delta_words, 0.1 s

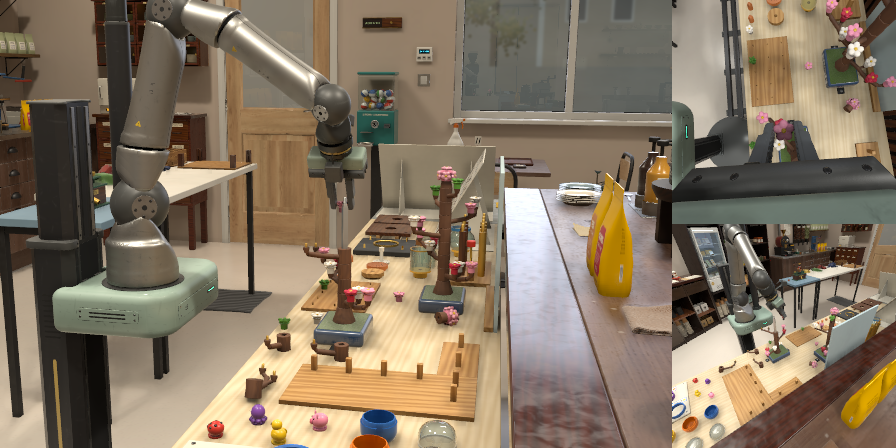R 14 263 1553, 11 90 42, 97 -1 -22, 25. Camera 526, 0 19 98, 100 0 0

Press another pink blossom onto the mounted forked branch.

R left 30 up 15 near 39 ccw 1 close 25
